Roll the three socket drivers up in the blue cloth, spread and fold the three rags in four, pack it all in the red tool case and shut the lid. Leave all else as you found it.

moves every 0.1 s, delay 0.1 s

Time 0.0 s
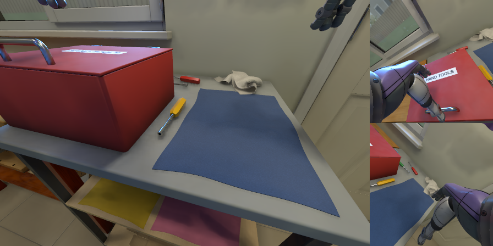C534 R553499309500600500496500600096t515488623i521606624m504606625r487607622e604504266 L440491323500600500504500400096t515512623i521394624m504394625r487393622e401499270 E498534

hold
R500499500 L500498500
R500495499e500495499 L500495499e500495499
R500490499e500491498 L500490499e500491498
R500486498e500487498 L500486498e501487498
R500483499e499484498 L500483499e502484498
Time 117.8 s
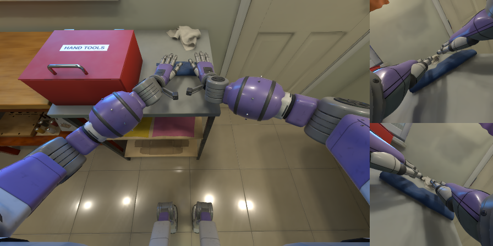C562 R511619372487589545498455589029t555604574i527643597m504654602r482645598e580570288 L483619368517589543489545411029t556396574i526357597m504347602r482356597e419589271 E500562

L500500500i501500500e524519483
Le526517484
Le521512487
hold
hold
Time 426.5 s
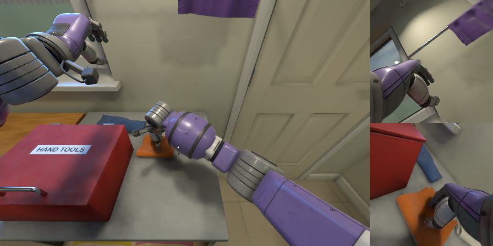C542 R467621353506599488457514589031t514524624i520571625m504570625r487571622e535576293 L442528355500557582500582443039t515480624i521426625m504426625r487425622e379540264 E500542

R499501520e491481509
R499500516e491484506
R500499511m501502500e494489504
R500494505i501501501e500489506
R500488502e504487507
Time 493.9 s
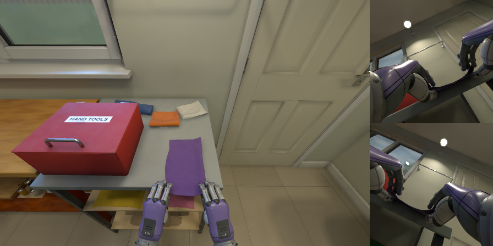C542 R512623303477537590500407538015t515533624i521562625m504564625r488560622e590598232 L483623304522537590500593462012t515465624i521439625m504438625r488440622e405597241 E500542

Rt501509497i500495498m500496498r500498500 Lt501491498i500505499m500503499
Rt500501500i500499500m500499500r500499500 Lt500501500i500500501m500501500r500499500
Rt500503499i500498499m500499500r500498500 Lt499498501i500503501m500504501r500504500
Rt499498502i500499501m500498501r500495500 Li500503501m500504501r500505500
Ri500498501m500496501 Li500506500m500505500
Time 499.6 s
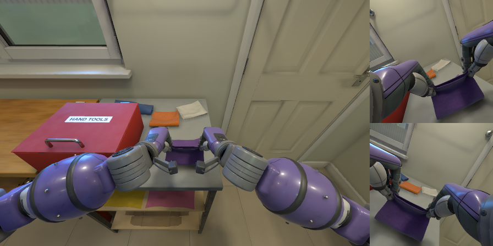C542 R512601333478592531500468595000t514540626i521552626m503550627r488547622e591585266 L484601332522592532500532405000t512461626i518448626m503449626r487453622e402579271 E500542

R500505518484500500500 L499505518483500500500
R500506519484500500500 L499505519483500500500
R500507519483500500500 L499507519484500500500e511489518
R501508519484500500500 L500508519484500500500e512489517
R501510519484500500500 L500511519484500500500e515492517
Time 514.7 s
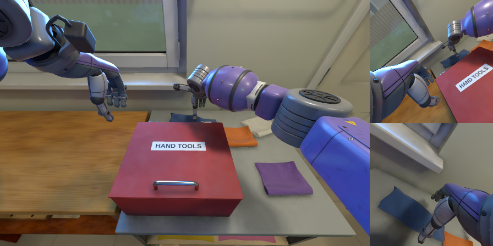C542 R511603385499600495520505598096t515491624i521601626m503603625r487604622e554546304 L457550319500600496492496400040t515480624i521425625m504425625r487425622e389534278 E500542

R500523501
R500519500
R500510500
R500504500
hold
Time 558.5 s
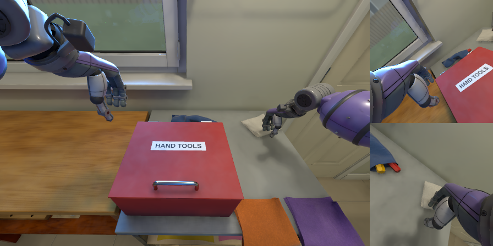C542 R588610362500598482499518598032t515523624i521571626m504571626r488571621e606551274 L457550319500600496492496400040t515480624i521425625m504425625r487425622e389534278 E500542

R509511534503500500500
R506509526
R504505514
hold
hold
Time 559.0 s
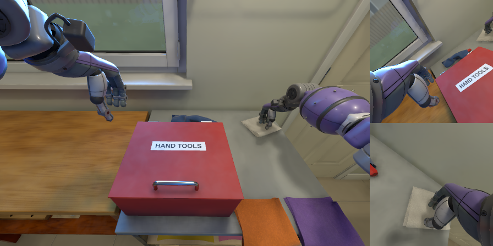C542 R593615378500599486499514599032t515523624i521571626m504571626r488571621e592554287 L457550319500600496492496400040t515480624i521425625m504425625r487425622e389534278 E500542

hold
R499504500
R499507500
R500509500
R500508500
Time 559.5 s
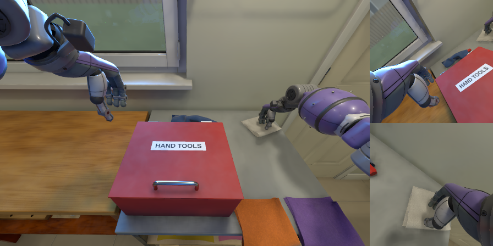C542 R593616378500599486499514599032t515523624i521571626m504571626r488571621e591555287 L457550319500600496492496400040t515480624i521425625m504425625r487425622e389534278 E500542

R500507500
R500506500
R500505500
R500505500
R500504500
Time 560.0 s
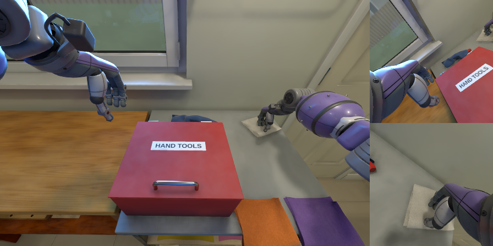C542 R593620378500599486499514599032t515523624i521571626m504571626r488571621e590556288 L457550319500600496492496400040t515480624i521425625m504425625r487425622e389534278 E500542

hold
Rm500500499
hold
R500502498i500500499
R499502496
R499501493500501500500
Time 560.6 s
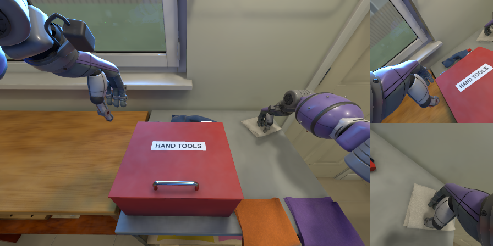C542 R593621378500599486499514599032t515523624i521570625m504570625r488571621e590557288 L457550319500600496492496400040t515480624i521425625m504425625r487425622e389534278 E500542

R499501491500502500500m500500501e512497491
R498501488499502500500
R497501486499503500500i500500501
R497502483500503500500
R496501481500503500500
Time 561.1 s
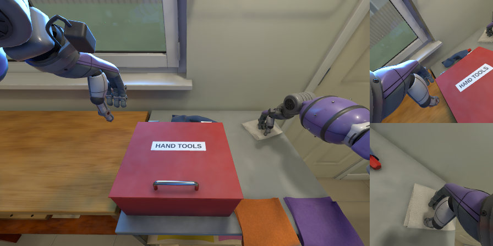C542 R592621372500599486503514599032t515523624i521571625m504570625r488571621e596556283 L457550319500600496492496400040t515480624i521425625m504425625r487425622e389534278 E500542

R496501479499503500500i500499500
R496502479499504500500
R496502478499504500500
R495501477499504500500
R495501477499504501500
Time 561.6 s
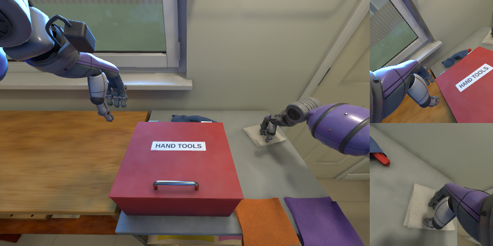C542 R590621362499599487510513599032t515523624i521570625m504570626r488571621e605555274 L457550319500600496492496400040t515480624i521425625m504425625r487425622e389534278 E500542

R496501477499504501500m501500500
R496501478499503500500
R496501478500503500500
R496501479500503500500
R496501480499504500500
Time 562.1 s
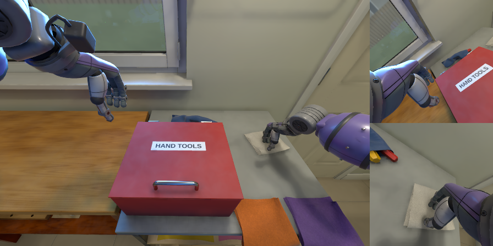C542 R587621350498599487516513598032t515523624i521570625m505570625r488571621e611554265 L457550319500600496492496400040t515480624i521425625m504425625r487425622e389534278 E500542

R496501481499503500500m499500500
R496501481499503500500
R497501479499503501500e508493488
R496501479500503501500e507492489
R496501477500504500500
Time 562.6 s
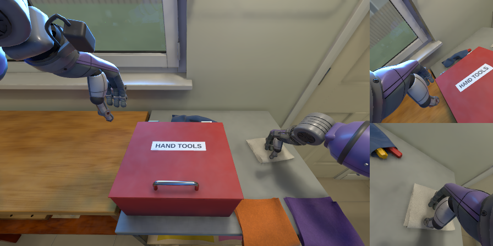C542 R585621340497599487521514597032t515523624i521570625m504570625r488571621e615551258 L457550319500600496492496400040t515480624i521425625m504425625r487425622e389534278 E500542

R495501476499504500500
R496501476499503500500
R496501476499503500500
R496501477499504500500
R495501478499504500500m500501500
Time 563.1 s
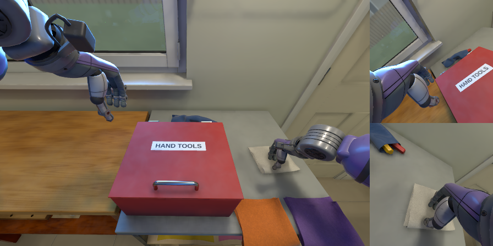C542 R583621328496599487528514595032t515523624i521570625m504570625r488571621e619549251 L457550319500600496492496400040t515480624i521425625m504425625r487425622e389534278 E500542

R496501479500503500500
R496501479500503501500
R497501482
R497501484499502500500
R497501487499502500500
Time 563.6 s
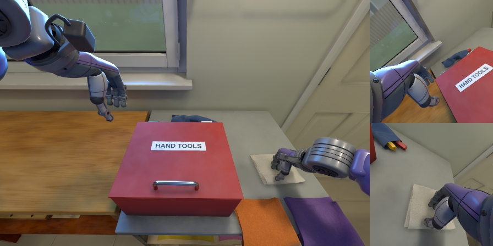C542 R581621318495599487532513594032t515523624i521570625m504571625r488571621e621546245 L457550319500600496492496400040t515480624i521425625m504425625r487425622e389534278 E500542

R498501489m501500500
R499501492500501500500
R499501495
R500501498m500499500
R500501499499500500500
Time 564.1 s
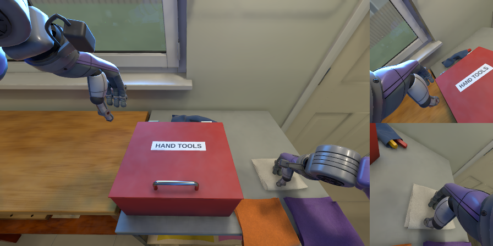C542 R580621313495599488535513593032t515523624i521570625m505571625r488571621e621545243 L457550319500600496492496400040t515480624i521425625m504425625r487425622e389534278 E500542

R500499500
R500498500
R500495501
R500493501
R500491501
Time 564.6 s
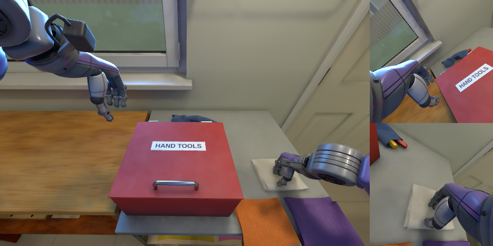C542 R580619313495599487535514593032t515523624i521570625m505570625r488571621e621544242 L457550319500600496492496400040t515480624i521425625m504425625r487425622e389534278 E500542

R500490502
R498488508500499500500
R495487515500497500500
R492486524500495500500
R491486528500494500500
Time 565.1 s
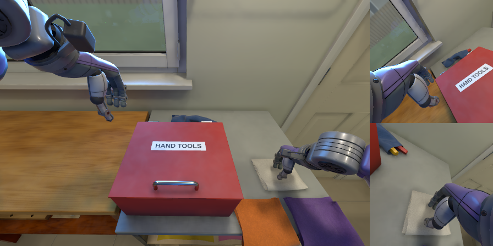C542 R579614317496599487532514594032t515523624i521570625m505570625r488571621e621544244 L457550319500600496492496400040t515480624i521425625m504425625r487425622e389534278 E500542

R494490519500495500500
R498496507
hold
hold
hold
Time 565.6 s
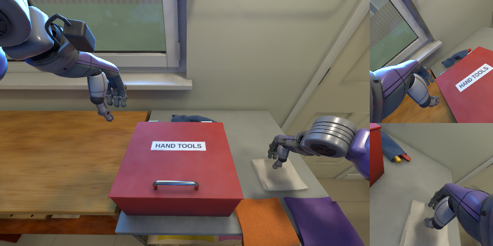C542 R577610324496599486527514595032t515523624i521570625m505570625r488571621e620546249 L457550319500600496492496400040t515480624i521425625m504425625r487425622e389534278 E500542

hold
R497496510500498500500
R494492518500496500500
R495493514
hold
R500500501
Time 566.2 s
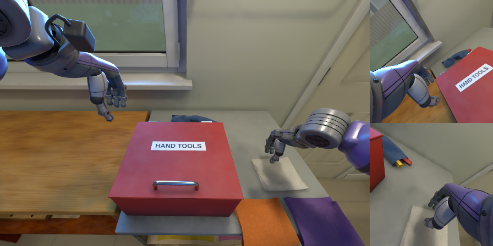C542 R575608328497599486524514596032t515523624i521570625m505570625r488571621e618547253 L457550319500600496492496400040t515480624i521425625m504425625r487425622e389534278 E500542

R500500500
R499500502t500502500i500498500m499498500r500498500
R495501514499500502500t501505499i500497499m500499499e495501513
R490501528498500505500t500502500i500498500m500498500
R486501537498500506500m500500501r500496500
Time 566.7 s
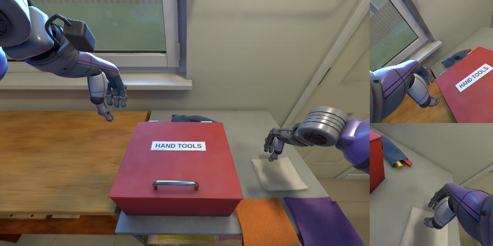C542 R574608331496599486523515596029t515525624i521568625m504569625r488569621e617548255 L457550319500600496492496400040t515480624i521425625m504425625r487425622e389534278 E500542

R483502541498501507500t500505499i500497500m500499500r500495500
R482503543498501507500t500501500i500498500m500498500r500499500
R482504545498501508500t500504500i500495500m500495500r500495500
R482505544498501507500i500496500
R483505543498501507500t500505500i500495500m500495500
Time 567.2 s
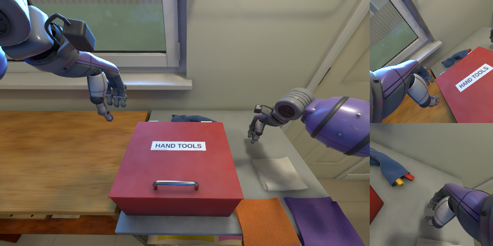C542 R565609352483597481522523595022t515528624i521565625m504566625r488565621e606554272 L457550319500600496492496400040t515480624i521425625m504425625r487425622e389534278 E500542

R483505541498501506500t500503500i500495500m500495500r500495500
R484506538498502506500t500503500i500495500m500495500r500495500
R486505533498502505500t500503500i500495500m500495500r500495500
R487506528499501504500t500503500i500495500m500495500r500495500
R490506520500501503500t500503500i500495500m500495500r500495500
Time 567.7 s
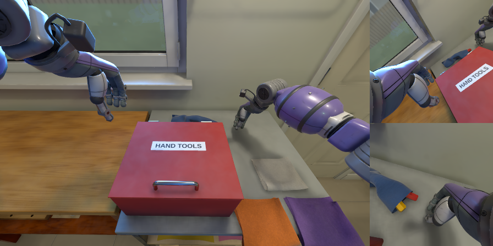C542 R556612372471593477521530593010t515533624i521557625m504559626r488557622e588557289 L457550319500600496492496400040t515480624i521425625m504425625r487425622e389534278 E500542

R492507513t500503501i500495500m500495500r500495500
R494508507t500504501i500496500m500495500
R495509503500500500500t500505500
R497511501t500506500e496501502
R496511500t500507498i500496499m500498499e497501501
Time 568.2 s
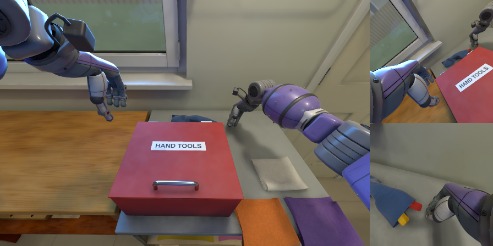C542 R552616379468592476521531593000t515538625i521551626m504551626r488551622e579558294 L457550319500600496492496400040t515480624i521425625m504425625r487425622e389534278 E500542

R497510500t501513495i499493497m500496498
R498508500t501510496i499493497m500497498
R500506500t500504499i499497499m500499500
hold
hold
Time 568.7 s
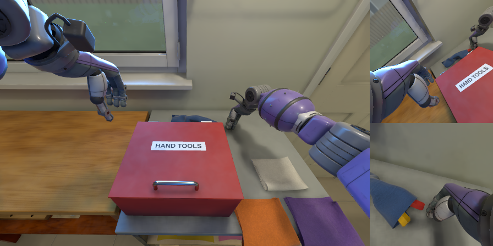C542 R551620379468592476521531593000t515542624i521552626m504549625r488551622e577559295 L457550319500600496492496400040t515480624i521425625m504425625r487425622e389534278 E500542

Rt500502499i500497499m500500499
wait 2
Rt501504499i500497499
Rt501505499
R499500501
R497500501m500499500
R496501502t501503498
R495501502m500499500
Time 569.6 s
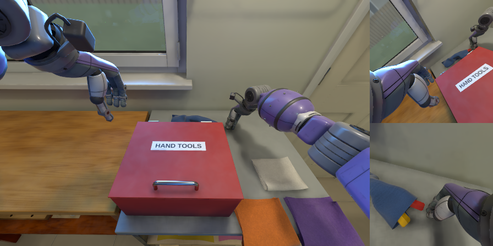C542 R550620379468592476521531593000t515542624i521551626m504550625r488551622e577559295 L457550319500600496492496400040t515480624i521425625m504425625r487425622e389534278 E500542

R495500502t500503499i500497499
R495500501
R495500501
R493500501
R493500501
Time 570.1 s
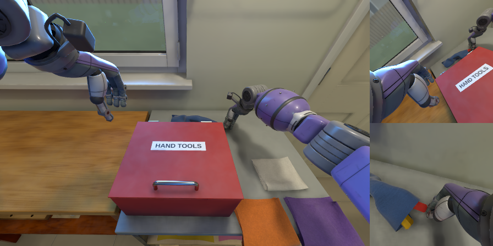C542 R548621380468592476521531593000t515541624i521551626m504550625r488551622e575559296 L457550319500600496492496400040t515480624i521425625m504425625r487425622e389534278 E500542

R493500501
R494500501t501504499i499497499
R494500501
R496500501
R496500501
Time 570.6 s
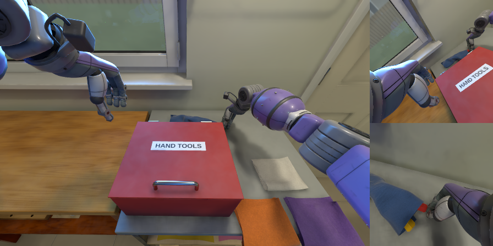C542 R544621380468592476521531593000t515541624i521551626m504550625r488551622e573559297 L457550319500600496492496400040t515480624i521425625m504425625r487425622e389534278 E500542

Rt501503499i500497499
hold
hold
hold
hold
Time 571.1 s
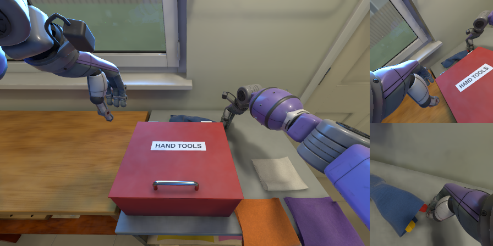C542 R543621381468592476521531593000t515541624i521551626m504550625r488551622e572559297 L457550319500600496492496400040t515480624i521425625m504425625r487425622e389534278 E500542

hold
hold
hold
hold
hold
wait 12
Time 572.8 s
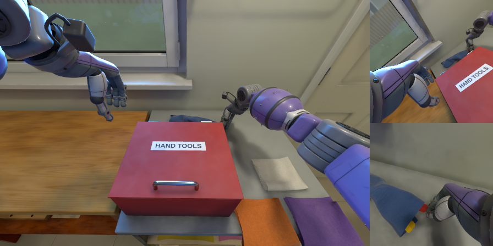C542 R543621381468592476521531593000t515541624i521551626m504550625r488551622e572559297 L457550319500600496492496400040t515480624i521425625m504425625r487425622e389534278 E500542

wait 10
R498500500
R497500500
R495500501t500503499
R495500501
R494500502i500498499
R494500501
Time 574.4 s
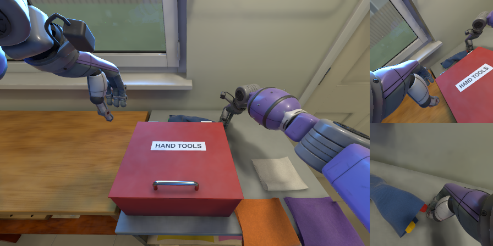C542 R542621381468592476521531593000t514541624i521551626m504550625r488551622e571559297 L457550319500600496492496400040t515480624i521425625m504425625r487425622e389534278 E500542

R494500501
R495500501i500497499
R495500501t501503499
R496500501
hold
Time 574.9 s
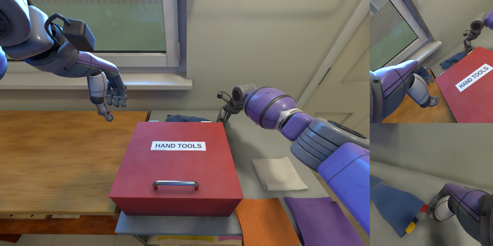C542 R539621381468592476521531593000t515541624i522551626m504550625r488551622e569559298 L457550319500600496492496400040t515480624i521425625m504425625r487425622e389534278 E500542

hold
hold
Rt500504499
R501500500
R502500500
R504499499t501503499i499498499m500501500r500501500
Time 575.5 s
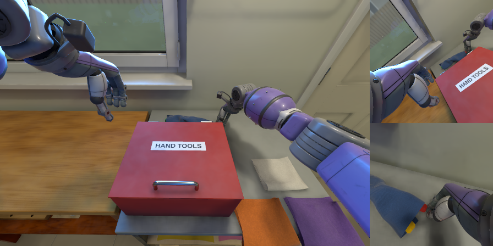C542 R539621382468592476521531593000t515542624i522551626m504550625r488551622e569559298 L457550319500600496492496400040t515480624i521425625m504425625r487425622e389534278 E500542

R505498499t500499499i500501499m500503500r500503500
R504497499t500496500i500507501m500506500r500506500
R503497499t500493500i500510501m500509500r500508500
R502496499t500495501i499505500m500506501r500505500
R500495500t500491500i499506499m500509500r500508500
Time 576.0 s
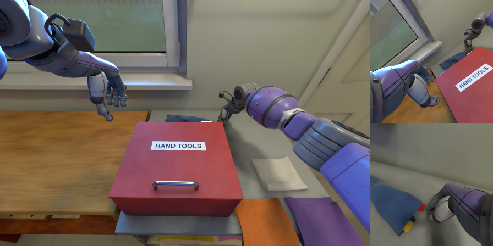C542 R540620381468592476521531593003t515538624i522557626m504555625r488556621e571558298 L457550319500600496492496400040t515480624i521425625m504425625r487425622e389534278 E500542

R499493500501500499500t500496500i500502499m500504500r500504500
R498491500t501492500i500508500m500508500r500508500
R497490499501500499500t501497500i500503500m500502500r500503500
R496489500t500492500i500507500m500507500r500507500
R495489500501499499500t500496500i500503500m500503500r500503500
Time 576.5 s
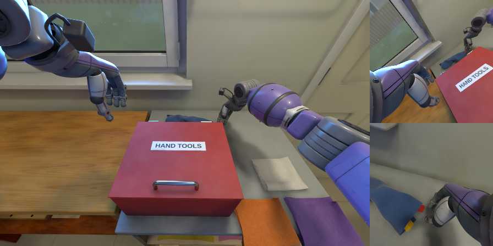C542 R540616381469592478521530593021t515529624i521565625m504565625r488566621e572557297 L457550319500600496492496400040t515480624i521425625m504425625r487425622e389534278 E500542

R495488500502499499500t500491500i500508500m500508500r500508500
R495490499502500498500t500497500i500503500m500503500r500503500
R495491499502500498500t500492500i500508500m500508500r500508500
R494493500502500499500t500497500i500503500m500503500r500503500
R494495500502500499500t500492500i500508500m500508500r500508500
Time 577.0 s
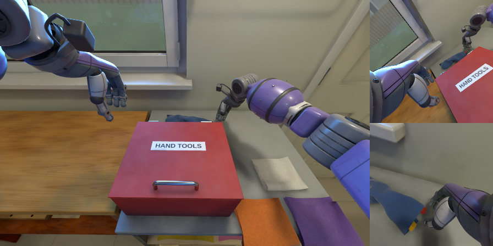C542 R537610381472594480521526594037t515521624i521573625m504573625r488573622e574556297 L457550319500600496492496400040t515480624i521425625m504425625r487425622e389534278 E500542

R493496500t500489500i500511500m500511500r500511500
R493498500501499499500t500484500i500516500m500516500r500515500
R491499500502499499500t500482500i500517500m500517500r500516500e499497501
R490500500502500498500t500482500i500514500m500517500r500518500
R489500500502500498500t500485499i500514499m500515500r500516500
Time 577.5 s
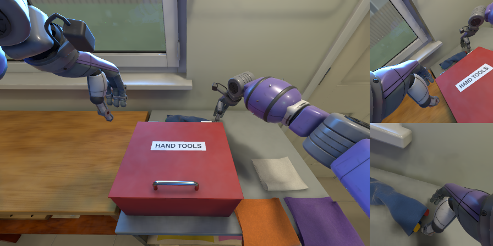C542 R534609381474595483521523595073t515503624i521592626m504591625r487591622e574555297 L457550319500600496492496400040t515480624i521425625m504425625r487425622e389534278 E500542

R488501500502500499500
R487500500502500499500i500505499
R487500500502500498500
R486500500503500498500
R486500500
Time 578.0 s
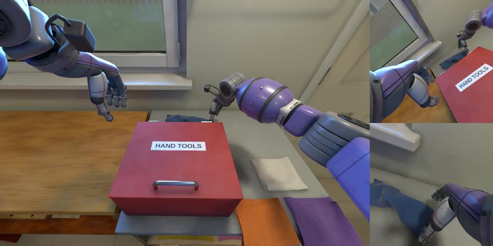C542 R528609381477596486522519596096t515489623i521606624m504606625r487607622e571555298 L457550319500600496492496400040t515480624i521425625m504425625r487425622e389534278 E500542

R487500500502501499500
R488500501502501498500
R488500501502500498500
R489500500502500499500
R491500500
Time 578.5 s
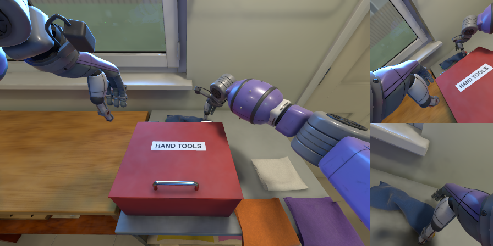C542 R521609382479597490523514596096t515488623i521606624m504606625r487607622e568555299 L457550319500600496492496400040t515480624i521425625m504425625r487425622e389534278 E500542

R492500500501500499500
R495500501
hold
R500500500
hold
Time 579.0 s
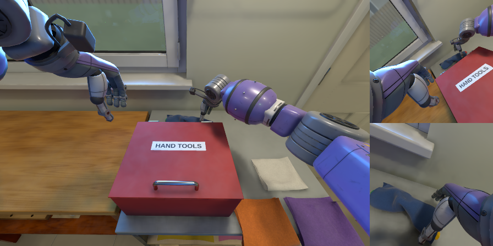C542 R518609382480598492523512596096t515488623i521606624m504606625r487607622e566556300 L457550319500600496492496400040t515480624i521425625m504425625r487425622e389534278 E500542

hold
R500504500
R499508500501500500500
R499511499
R498512499502500500500
R499513500
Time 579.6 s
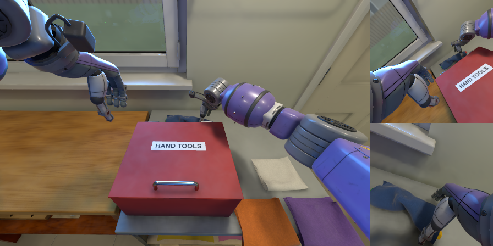C542 R517612382480598493523511597096t515488623i521606624m504606625r487607622e566557300 L457550319500600496492496400040t515480624i521425625m504425625r487425622e389534278 E500542

R499514500501500499500
R499513500501500499500
R498512500502500500500e499503499
R499510500
R500508500
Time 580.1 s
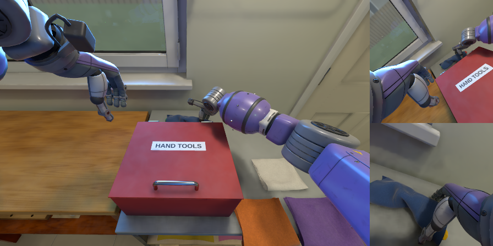C542 R517619382481598496523509597096t515488623i521606624m504606625r487607622e565560299 L457550319500600496492496400040t515480624i521425625m504425625r487425622e389534278 E500542

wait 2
R500500500
hold
Rt500502501i500498501m500497500r500497500
hold
Rt500505501
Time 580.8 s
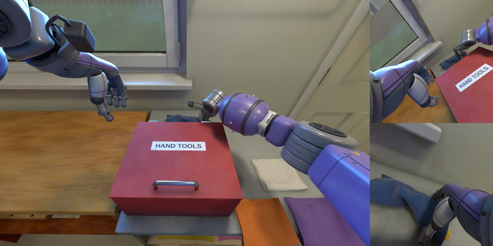C542 R517620382481598496523508597096t515489623i521605625m504605625r487605622e564561299 L457550319500600496492496400040t515480624i521425625m504425625r487425622e389534278 E500542

Rt500502501i500498501r500496500
Rt500506501i500495501m500498500
Rt500501500i500497500r500499500
Rt500502501i500501500m500499500r500499500
Rt500505501i500502499m500499500r500497500
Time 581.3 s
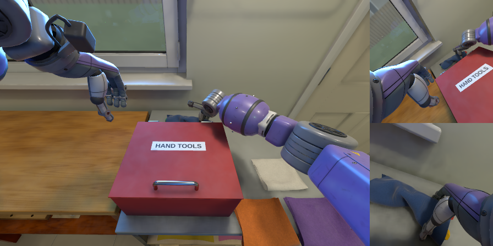C542 R517620382481598496523508597090t515494624i521597627m504602625r488601622e564561299 L457550319500600496492496400040t515480624i521425625m504425625r487425622e389534278 E500542

Rt500507502i500501500m500498500
hold
Rt500504501
hold
Rt500492498i500504499m500498500
